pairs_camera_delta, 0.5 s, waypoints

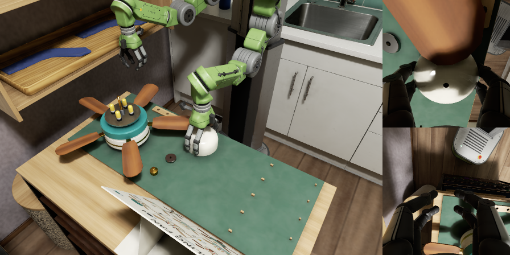R -249 -277 1237, 3 72 69, 89 29 -35, 31, tips 18 -24 146, 18 23 146, -18 23 146, -18 -23 146. L 40 41 1030, 3 72 69, 58 -58 58, 108, tips 19 62 147, 18 -62 147, -18 -62 147, -18 61 147. Base. Camera 786, -3 -72 -69

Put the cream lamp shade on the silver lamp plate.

R: position x=+0 y=+0 z=+0 grip=+1 thumb thumb_x=+0 thumb_y=+0 thumb_z=+0 index index_x=+0 index_y=+0 index_z=+0 middle middle_x=+0 middle_y=+0 middle_z=+0 ring ring_x=+0 ring_y=+0 ring_z=+0 | L: position x=+18 y=+23 z=-32 rotation rx=-0.1 ry=+0.0 rz=+0.0 grip=-15 thumb thumb_x=+0 thumb_y=-12 thumb_z=+1 index index_x=+0 index_y=+19 index_z=+2 middle middle_x=+0 middle_y=+19 middle_z=+2 ring ring_x=+0 ring_y=-21 ring_z=+2 | base forward=+0 left=+0 turn_left=+0.0
